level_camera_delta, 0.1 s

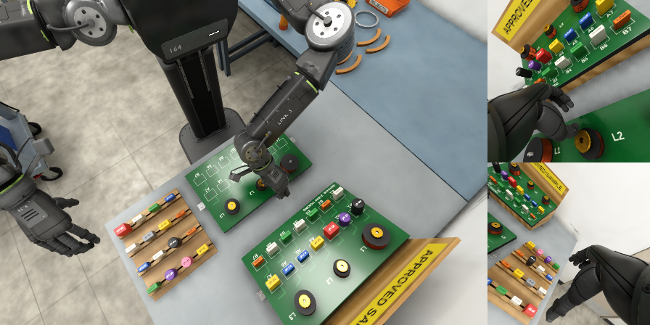R -338 458 45, 0 100 0, 60 0 -80, 81, tips 13 -10 103, 18 89 104, 3 90 105, -11 90 102, -24 88 86. L 76 664 161, 0 100 1, -81 0 58, 28, tips 11 -23 103, 20 -63 105, 5 -64 105, -8 -34 55, -18 -33 50. Base. Camera 702, -2 94 35, 100 2 0

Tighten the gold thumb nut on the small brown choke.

R499500500t500500500 L485501497500500500501t505502501i500499500m500500500r500500500l500500499 B500500500
